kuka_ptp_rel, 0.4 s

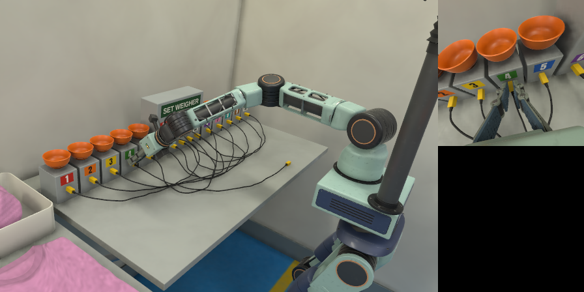R joints 12 87 74 86 -132 67 89, 719 268 885, 70 0 -71, -1 -100 -1, 13. Torso joints 389. Camera -142 1078 1518, 49 -76 -42, -81 -58 11

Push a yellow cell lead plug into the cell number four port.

PTP_REL {A1 -0.31, A2 -0.29, A3 -0.05, A4 -0.14, A5 0.68, A6 0.43, A7 -0.46}
GRIP(27.9)
